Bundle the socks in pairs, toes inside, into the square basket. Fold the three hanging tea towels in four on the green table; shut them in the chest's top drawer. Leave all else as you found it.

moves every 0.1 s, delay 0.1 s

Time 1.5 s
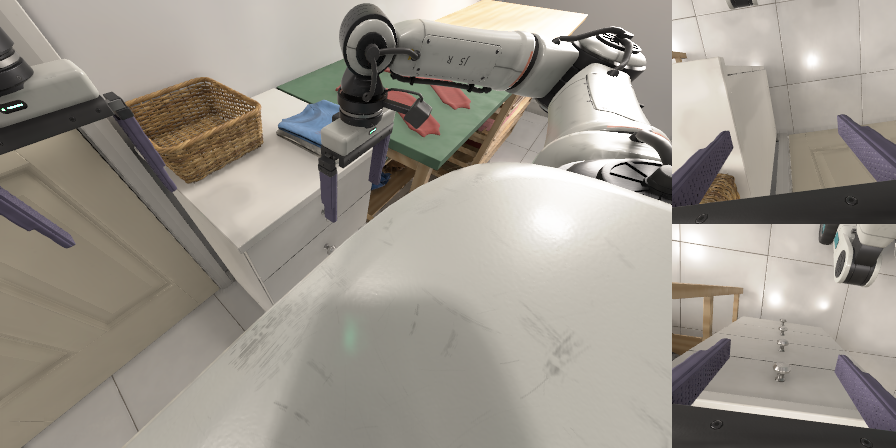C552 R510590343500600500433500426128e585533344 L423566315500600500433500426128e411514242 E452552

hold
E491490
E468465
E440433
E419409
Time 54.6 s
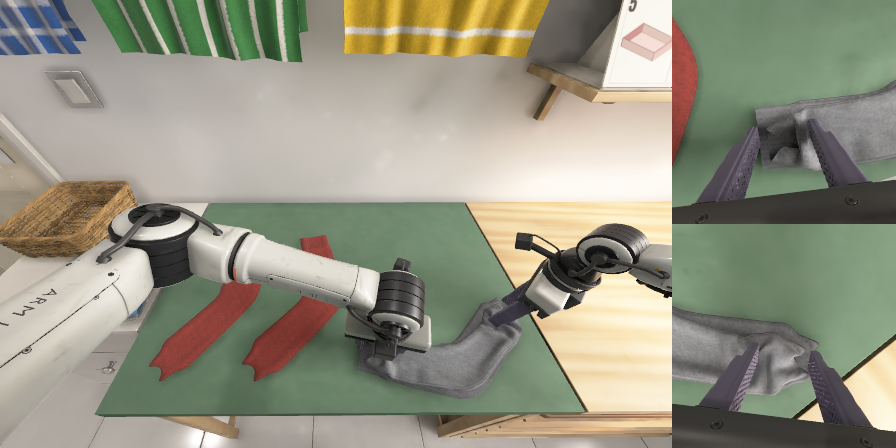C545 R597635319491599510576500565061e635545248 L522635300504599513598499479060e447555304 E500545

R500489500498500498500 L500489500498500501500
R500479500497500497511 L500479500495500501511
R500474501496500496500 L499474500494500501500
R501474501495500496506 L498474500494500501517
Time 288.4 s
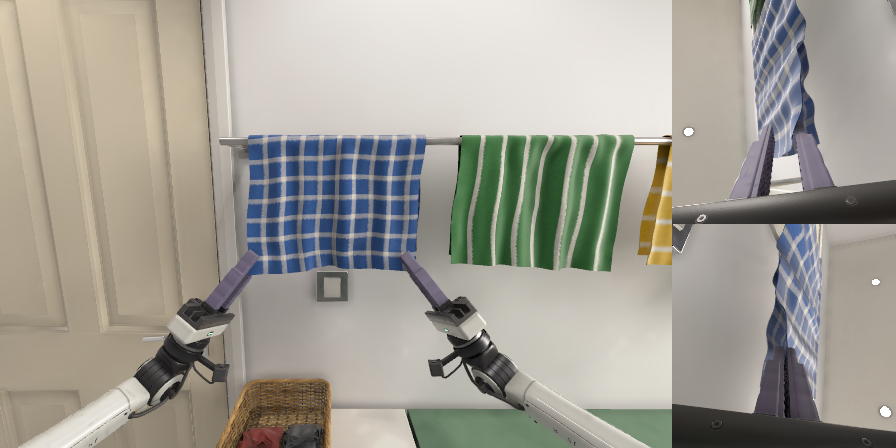C508 R536529379443426535499458409002e603577285 L461528374557426535501543590016e399575279 E496508

L500501502500500500493
L500501502
L500501502500500500492
L500501502
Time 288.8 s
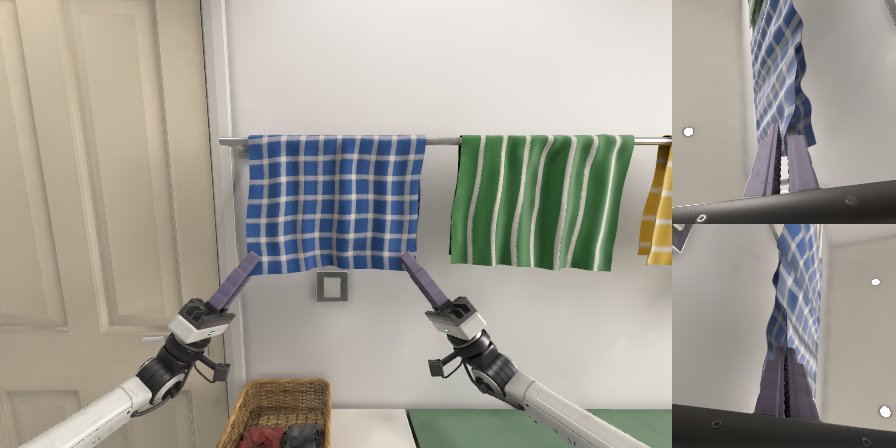C508 R536529379443426535499458409002e603577286 L461528375557426535501543590002e400575280 E496508

L500501502
hold
hold
hold
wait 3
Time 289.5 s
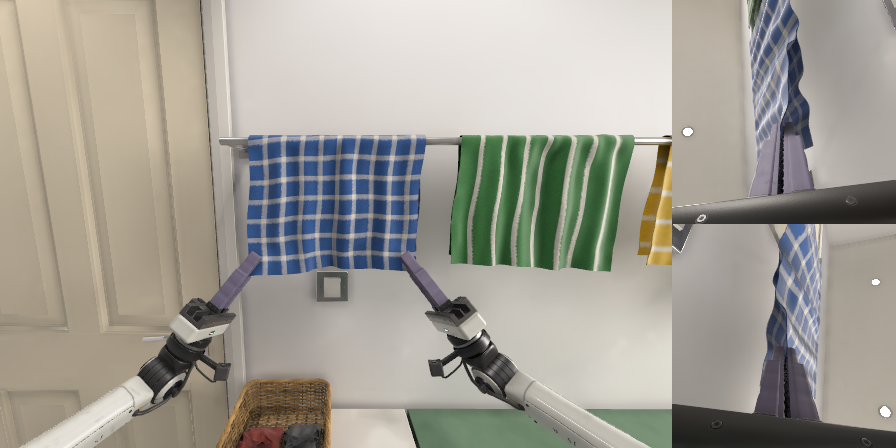C508 R536529379443426535499458409002e603577286 L461529376557426535501543590002e400575280 E496508

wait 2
Re497504500
Re495508499
R500500498499500500500 L500500498
R500496488495500500500 L499497486495499500500
R500492476490499500500 L497493472490498500500
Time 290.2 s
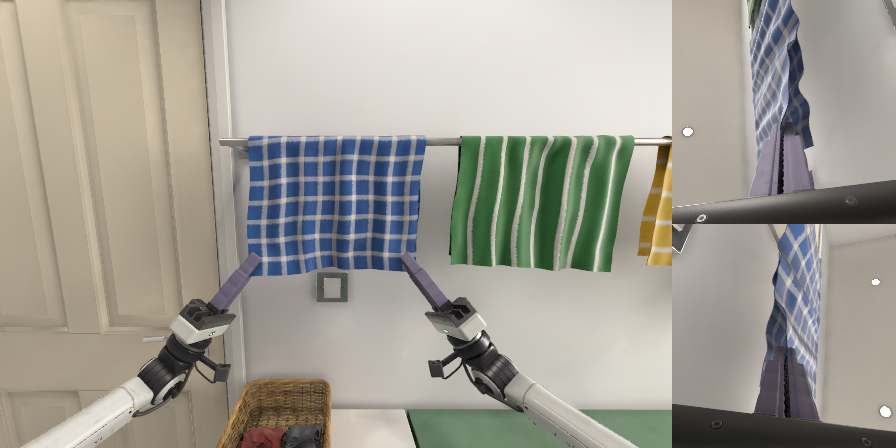C508 R536529378443426536499456410002e605580282 L461529375557426536501544590002e397576277 E496508

R499489468488498500500 L496489463488499500500
R499488467487498500500 L496488463487499500500
R498488469486498500500 L498488466486499500500
R498487471486498499500e518503473 L499487468486500500500
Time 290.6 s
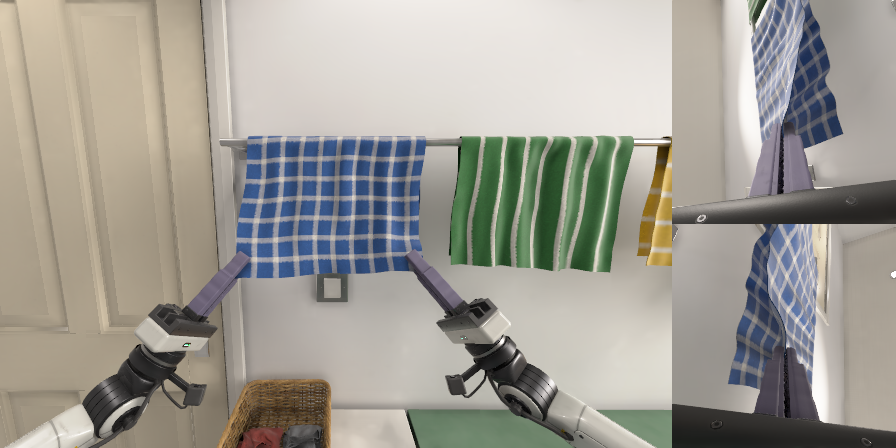C508 R535525364443435549501439421002e618580269 L458525360555435552498561579002e381578259 E496508

R498488477489498499500 L500488475489500500500
R498491485492498500500 L500491484492500500500
R498492489492499500500 L501492489492500499500
R498492489492499500500 L502491488492500499500
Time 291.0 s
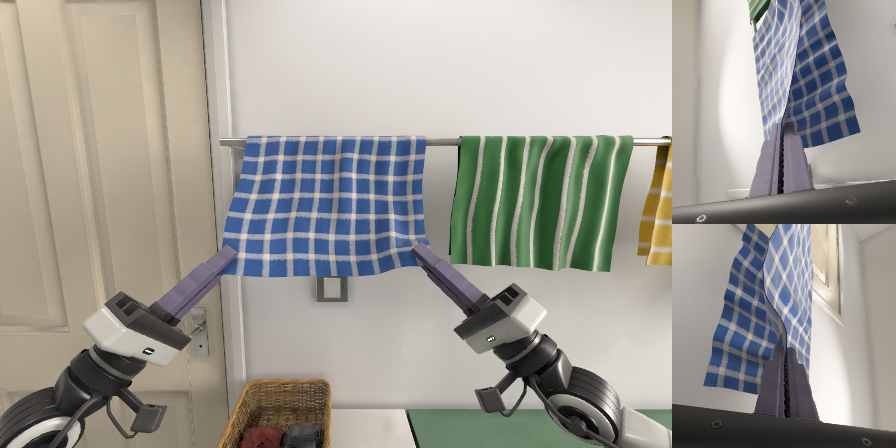C508 R535520355441444558502427432002e620584262 L458520350555445562497574568002e378581251 E496508

R498491488493499500500 L506488486494501500500
R499492490494499500500 L500491489495500500500e563562510
R500493492494500500500 L494495494494498499500e551541509
R500492492494500500500e481517505 L495495494493498499500e527515507
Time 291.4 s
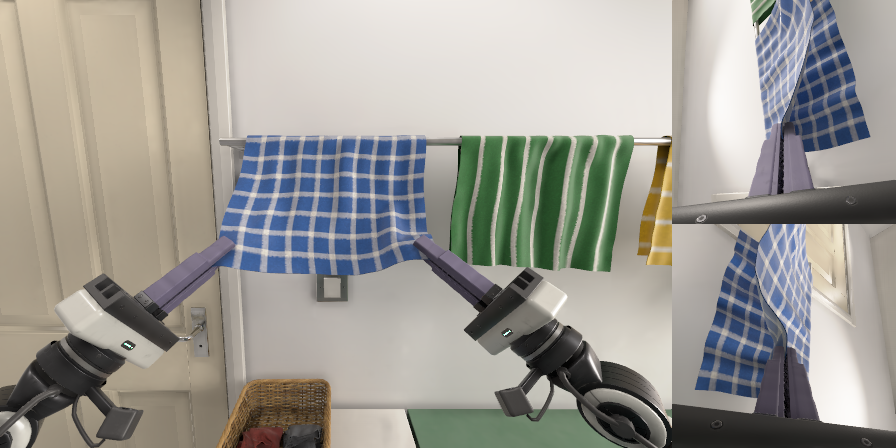C508 R534516350440451563503420440002e611595262 L459515345555451567498580560002e399603253 E496508

R500491492493500500500e487508506 L497492493493499500500e513503509
R500489490492499499500e488503511 L499489490492500500500
R499484486487499499500e489496519 L500484486487499499500
R498480483483499499500 L499480483483499499500
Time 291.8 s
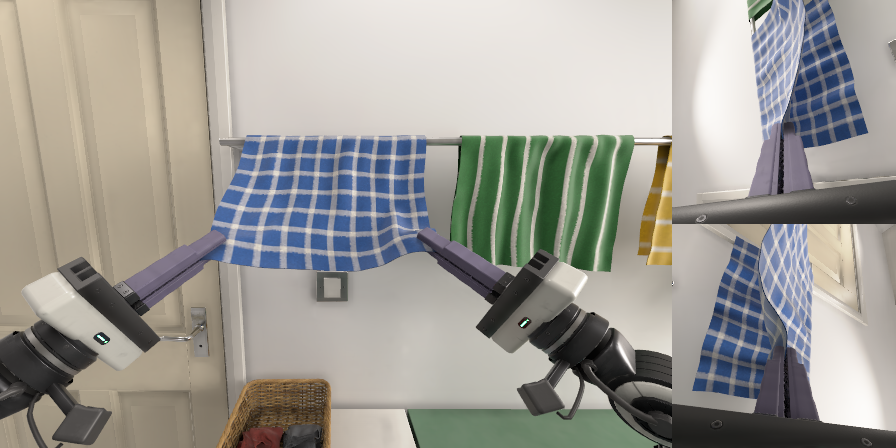C508 R534511346439460568502413451002e606597267 L458512341554460574498587549002e404603259 E496508

R499480483483499499500 L498480483482499499500
R498483484483499499500 L498483485482499499500
R498486486483499499500 L499486487483499499500
R498488488483500498500 L498488488483500499500
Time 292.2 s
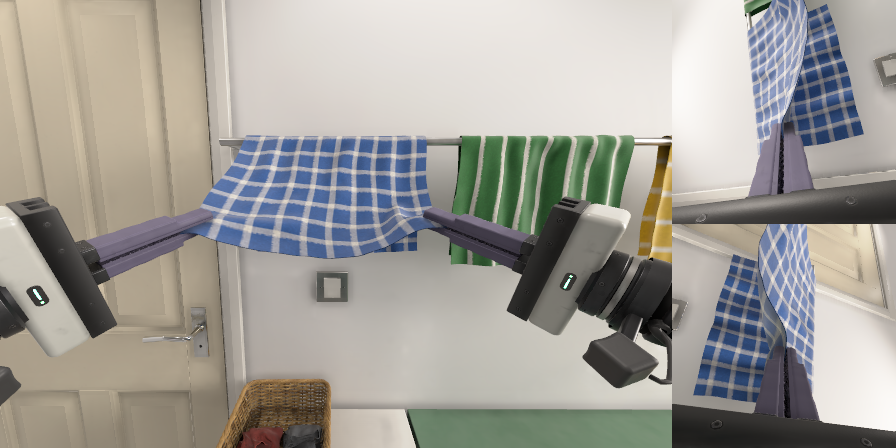C508 R533503339438479575502403475002e609581278 L457503334552480583499597525002e399586273 E496508

R498489489483500498500 L498489489484500499500
R498490490484500499500 L497490490484500500500
R498492491485500499500 L498492491485500500500e496459514
R498493492486500499500 L498493492486500499500
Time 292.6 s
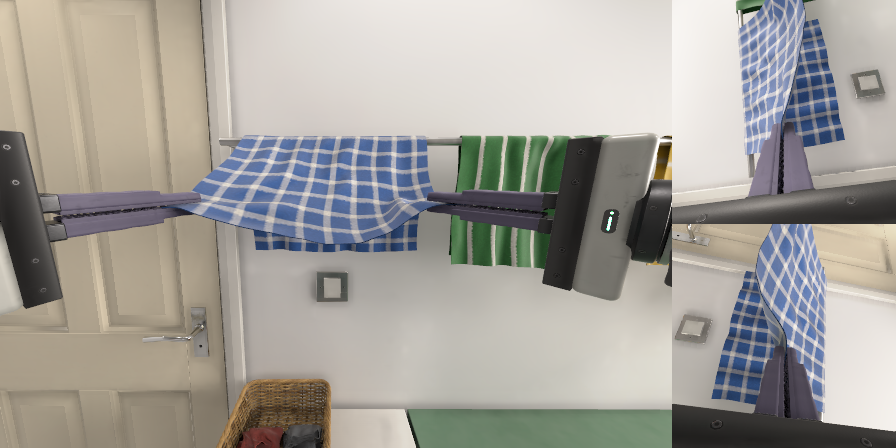C508 R532498334437500578500400500002e610562286 L456498329551500586500600500002e395566280 E496508

R497494494488500499500 L498494493487500499500
R498496495490500499500 L498496495490500499500
R499498497 L499498498495500500500
hold
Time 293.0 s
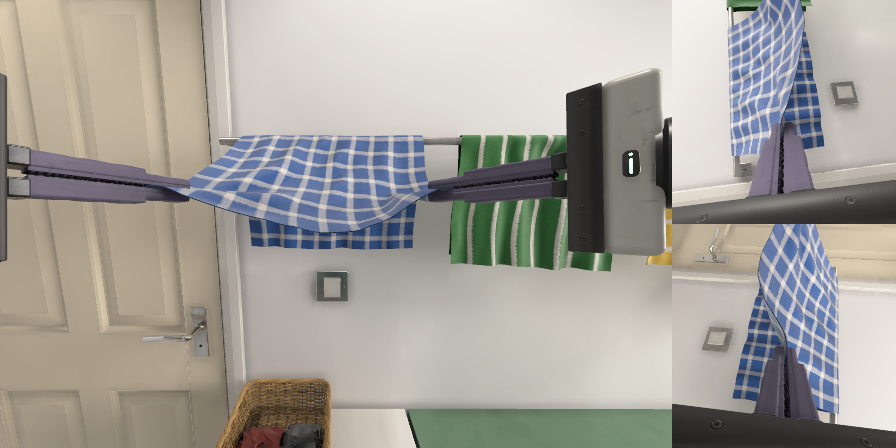C508 R531496331438514577499401517002e609552289 L455496326551514585501599483002e394555282 E496508

hold
hold
B499500500
B493500500
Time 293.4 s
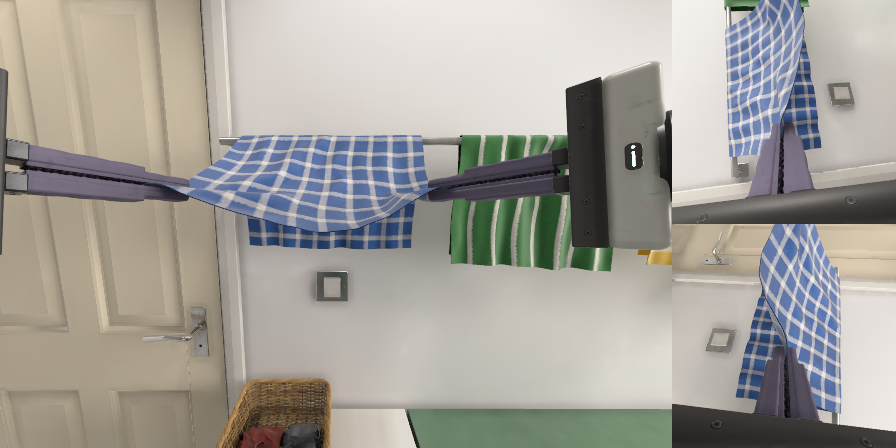C508 R531496331438514577499401517002e609552289 L455496326551514585501599483002e394555282 E496508

B483500500
B472500500
R500498497500500500500 B462500500
R500499498 B453500500
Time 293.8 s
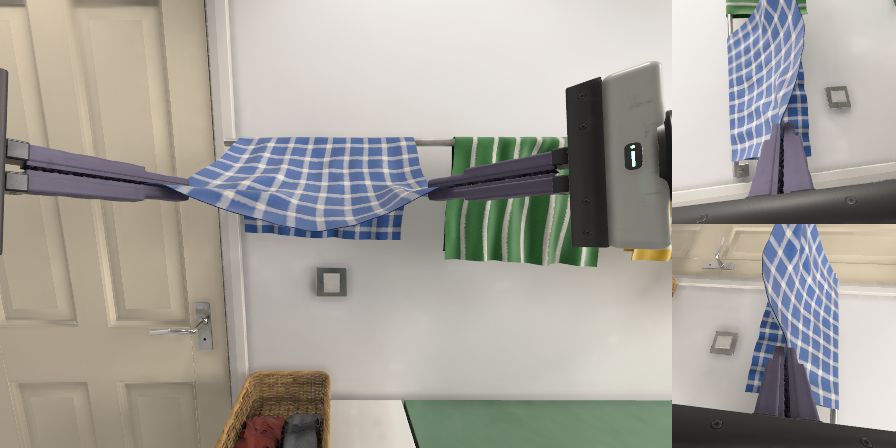C508 R531496331438514577499401517002e608552289 L455496326551514585501599483002e394555282 E496508

B445500500
B440500499
B437500499
B436500500
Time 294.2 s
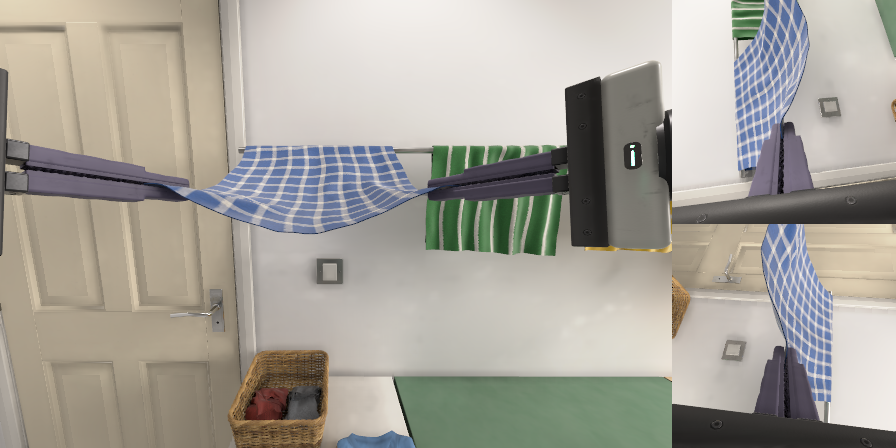C508 R531496331438514577499401517002e608552289 L455496326551514585501599483002e394555282 E496508

B437500500
B440500500
B445500500
B451500500
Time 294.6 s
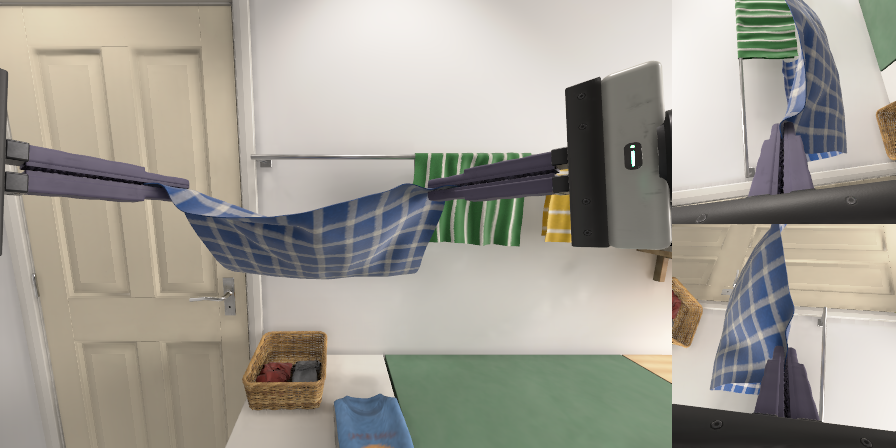C508 R531496331438514577499401517002e608552289 L455496326551514585501599483002e394555283 E496508

B459500500
B469500500
B479500500
B490500500
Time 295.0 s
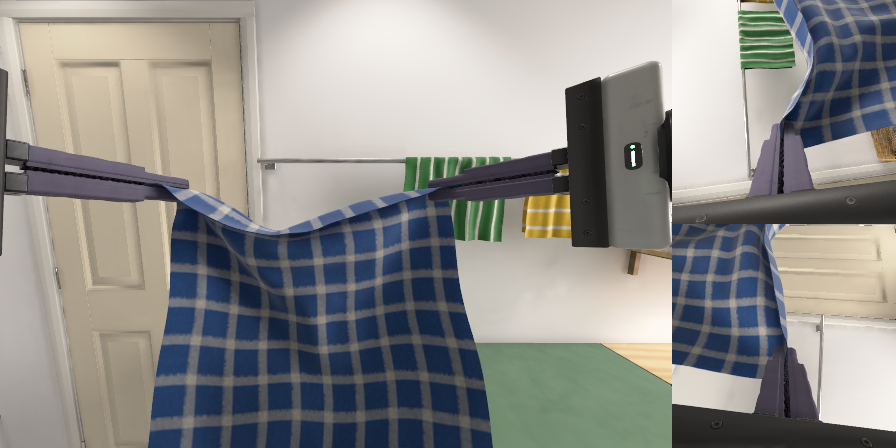C508 R531496331438514577499401517002e608552290 L455496326551514585501599483002e394555283 E496508

hold
hold
B500500500
B499500499
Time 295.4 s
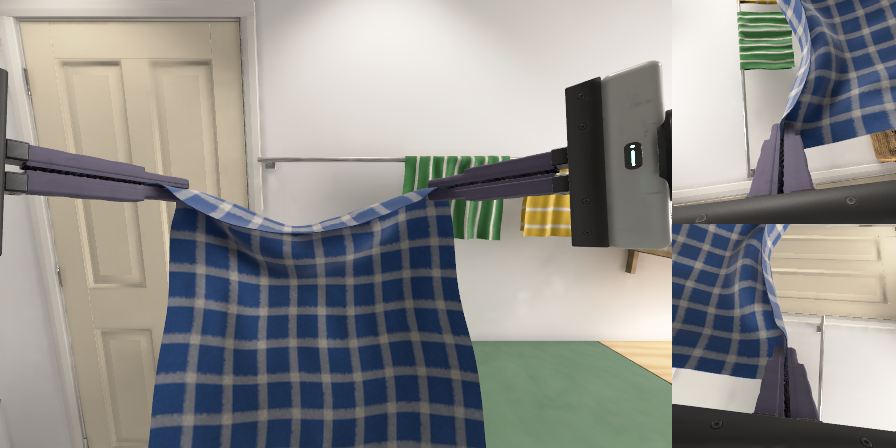C508 R531496331438514577499401517002e609552289 L455496326551514585501599483002e394555282 E496508

B499500494
B499500488
B499500481
B500500475
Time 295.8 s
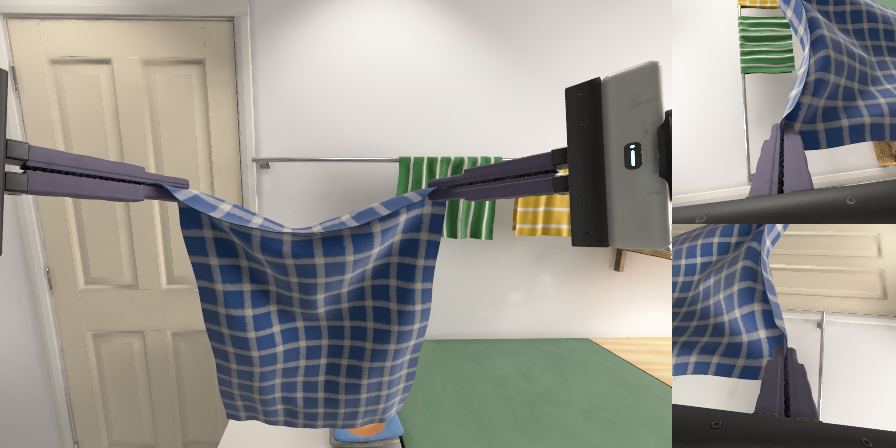C508 R531496331438514577499401517002e609552289 L455496326551514585501599483002e394555282 E496508

R501500499 B500500469
L501500501 B500500463
R501500500 B500500457
B500500452
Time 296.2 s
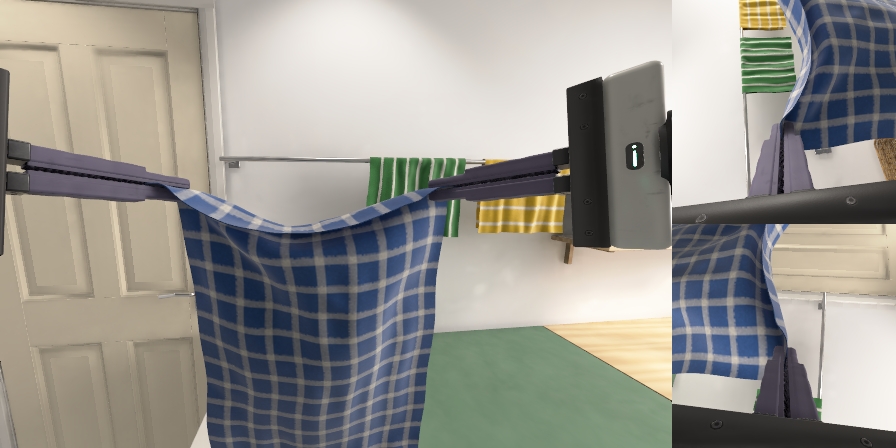C508 R531496331438514577499401517002e609552289 L455496326551514585501599483002e394555282 E496508

B500500447
B500500443
B500500438
B500500434
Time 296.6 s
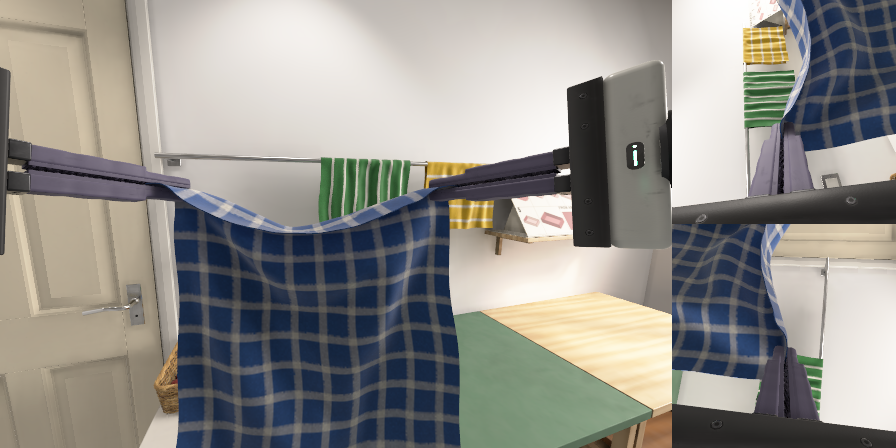C508 R532496331438514577499401517002e609552289 L455496327551514585501599483002e395555282 E496508

R501500500 L501500500 B500500430
B500500427
B500500424
B500500422
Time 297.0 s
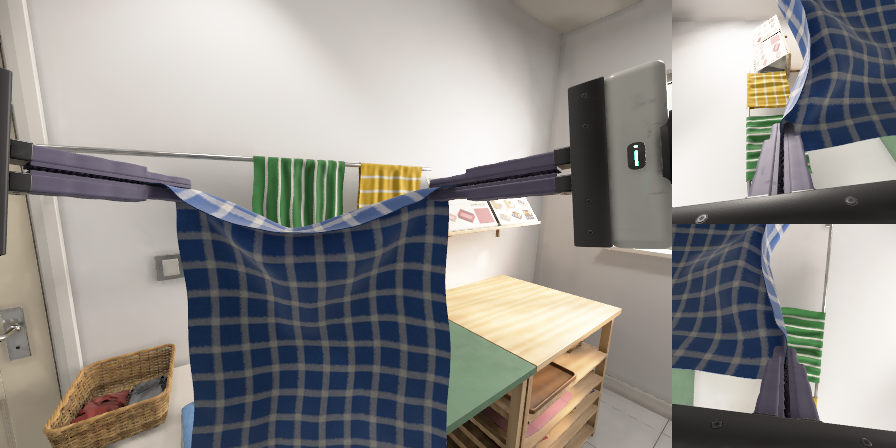C508 R532496331438514577499401517002e609552289 L456496327551514585501599483002e395555282 E496508

B500500420
B500500419
B500500418
B500500418
